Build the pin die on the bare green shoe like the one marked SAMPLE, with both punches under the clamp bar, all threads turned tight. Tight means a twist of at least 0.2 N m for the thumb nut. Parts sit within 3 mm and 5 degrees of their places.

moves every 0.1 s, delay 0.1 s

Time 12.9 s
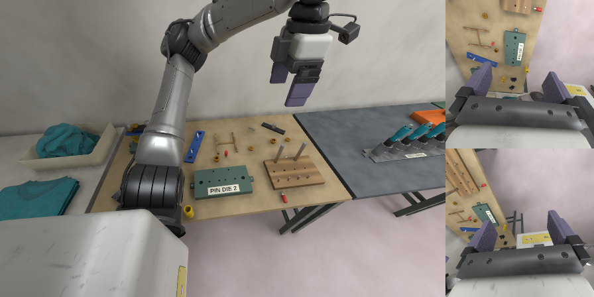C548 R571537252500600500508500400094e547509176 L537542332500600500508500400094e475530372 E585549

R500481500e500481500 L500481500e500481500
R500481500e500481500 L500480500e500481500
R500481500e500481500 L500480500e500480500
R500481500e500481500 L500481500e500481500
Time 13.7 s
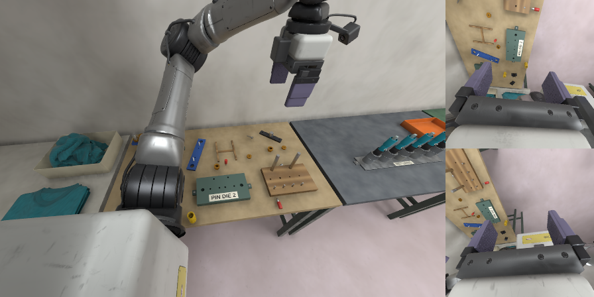C548 R571537252500600500508500400094e547509176 L537542332500600500508500400094e475531372 E585549

R500482500e501481500 L500482500e500482501
R500485500e502482499 L500486500e499483502
R500489500e501485499 L500489500e499486501
R500494500e500492499 L500494500e500492501
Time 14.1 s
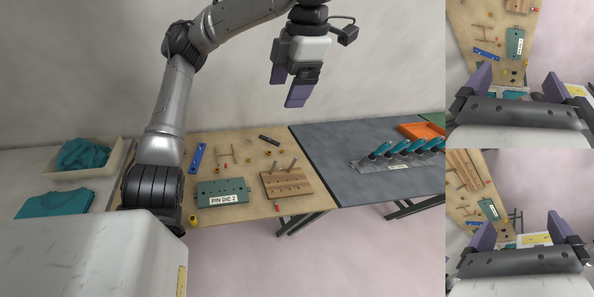C548 R571539252500600500508500400094e548510175 L537543332500600500508500400094e475531372 E585549

hold
L500499500
hold
hold
hold
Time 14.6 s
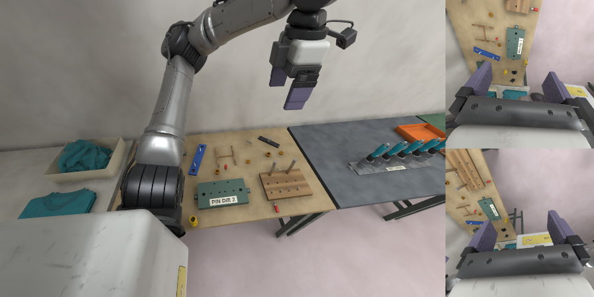C548 R571539252500600500508500400094e548510175 L537544332500600500508500400094e475532372 E585549

hold
B500500497
B500500493
B500500488
B500500484
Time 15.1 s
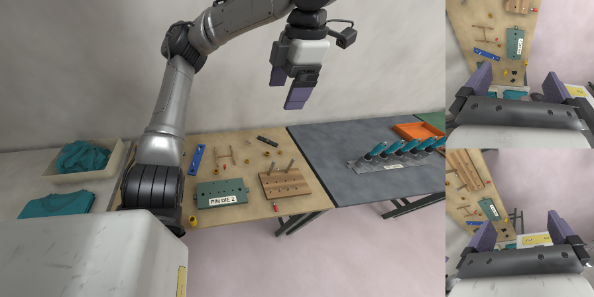C548 R571539252500600500508500400094e548510176 L537544332500600500508500400094e474532372 E585549

B500500479
B500501475
B500501470
B500501466
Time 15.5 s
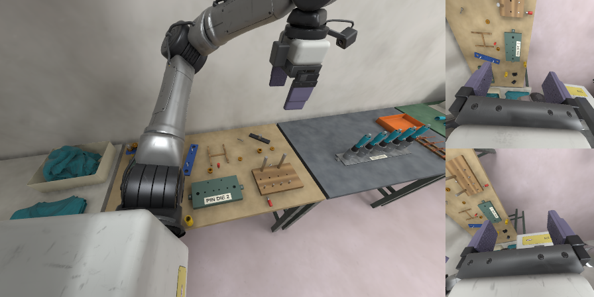C548 R571539252500600500508500400094e548510176 L537544332500600500508500400094e473531372 E585549

B500500461
B500500457
B500501453
B499502450
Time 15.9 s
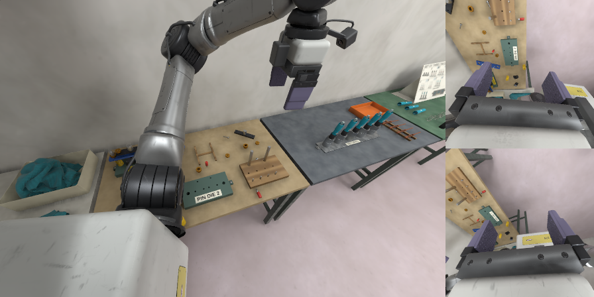C548 R571539252500600500508500400094e549510177 L537544332500600500508500400094e472531372 E585549

B499501446
B500501442
B500502438
B499502435
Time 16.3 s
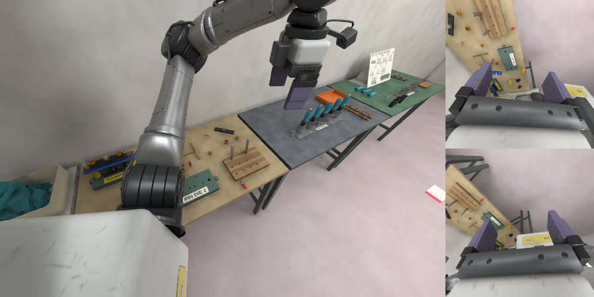C548 R571539252500600500508500400094e549510177 L537543332500600500508500400094e471531372 E585549

B499501433
B499502430
B499502427
B499502425
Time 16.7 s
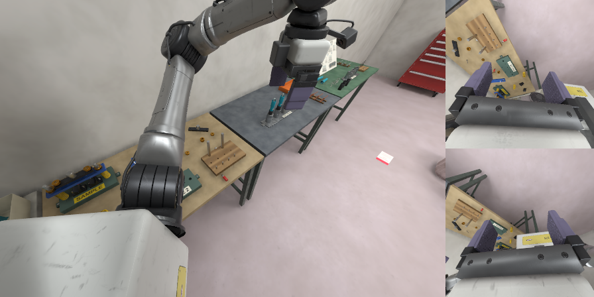C548 R571539252500600500508500400094e549510178 L537543332500600500508500400094e471531372 E585549

B498502423
B498502420
B498502419
B498502417
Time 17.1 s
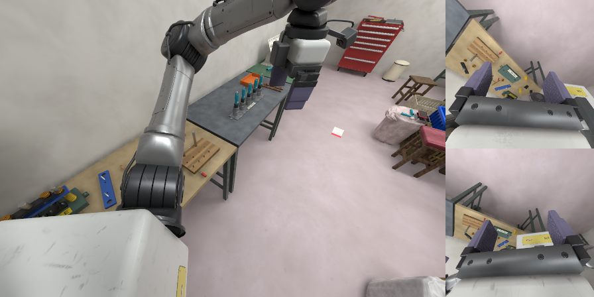C548 R571539252500600500508500400094e550510178 L537543332500600500508500400094e471531372 E585549

B498502416
B497502416
B497502414
B497501414
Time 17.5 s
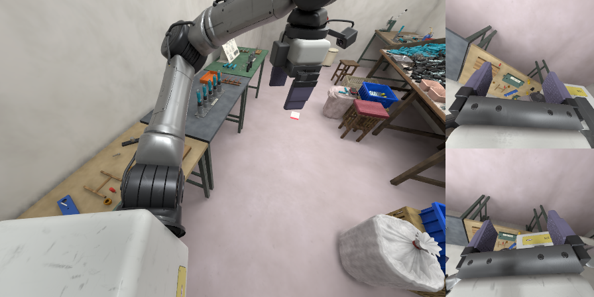C548 R571539252500600500508500400094e550510178 L537543332500600500508500400094e470531372 E585549

B497501414
B497502414
B497501413
B497500414
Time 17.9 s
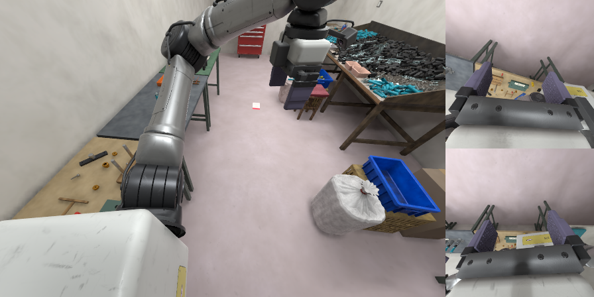C548 R571539252500600500508500400094e550510178 L537543332500600500508500400094e470531372 E585549

B497500416
B497500417
B497500419
B497500419
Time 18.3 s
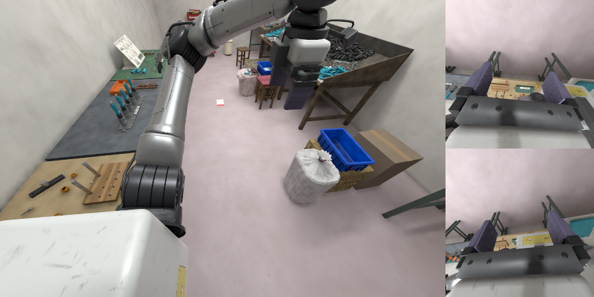C548 R571539252500600500508500400094e550510178 L537543332500600500508500400094e471531372 E585549

B497500421
B497500424
B498499426
B498499428
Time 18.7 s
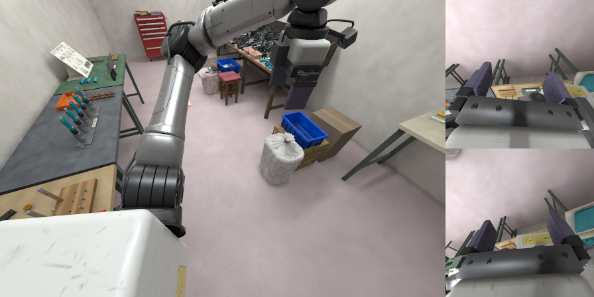C548 R571539252500600500508500400094e549510178 L537543332500600500508500400094e471531372 E585549

B498500431
B498499433
B499499437
B499500440
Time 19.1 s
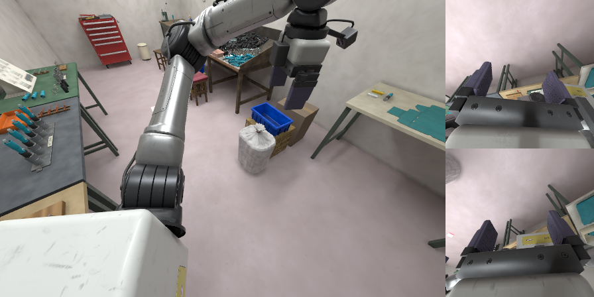C548 R571539252500600500508500400094e549510177 L537543332500600500508500400094e472531372 E585549

B499499444
B499499447
B499500451
B499499455
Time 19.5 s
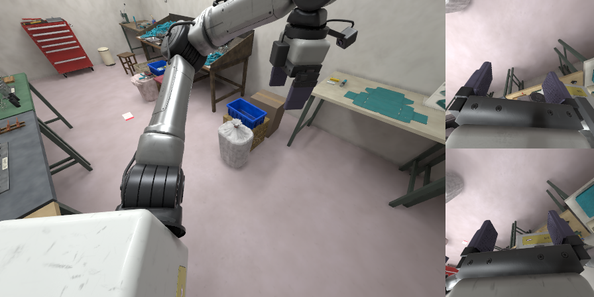C548 R571539252500600500508500400094e549510177 L537544332500600500508500400094e472531372 E585549

B499499459
B500500463
B500500467
B500500472
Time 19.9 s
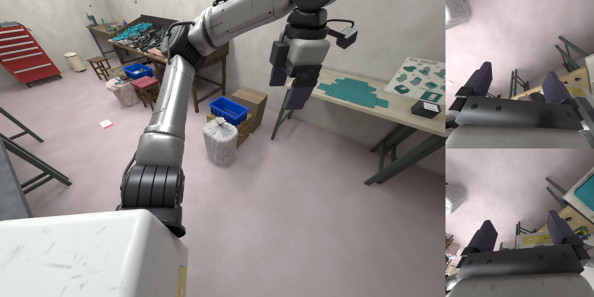C548 R571539252500600500508500400094e548510176 L537544332500600500508500400094e473531372 E585549

B500499476
B500500480
B499500485
B500500490
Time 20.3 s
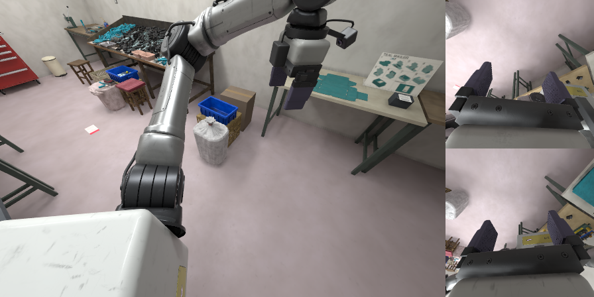C548 R571539252500600500508500400094e548510176 L537544332500600500508500400094e474531372 E585549

B500500495
B500500497
B500500496
B500500492
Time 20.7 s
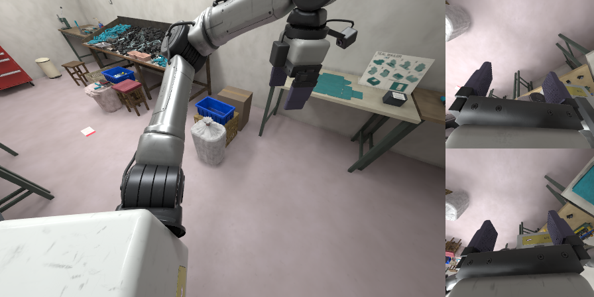C548 R571539252500600500508500400094e548510175 L537543332500600500508500400094e475531372 E585549

B500500487
B500500483
B500499478
B499499473
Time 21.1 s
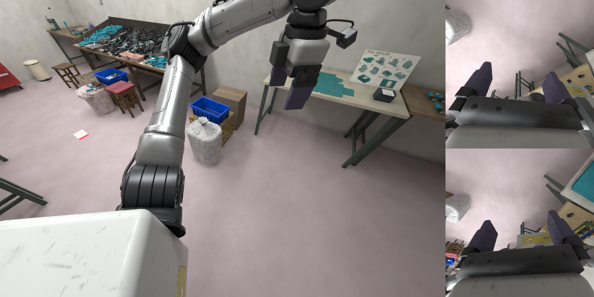C548 R571539252500600500508500400094e548510176 L537543332500600500508500400094e474531372 E585549

B499500469
B500500465
B500499461
B500499457
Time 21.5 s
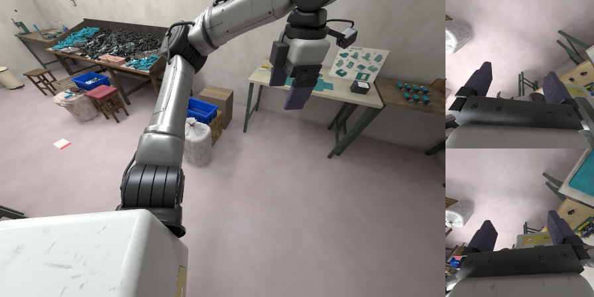C548 R571539252500600500508500400094e549510176 L537543332500600500508500400094e473531372 E585549

B499499453
B499499449
B500499445
B500499442
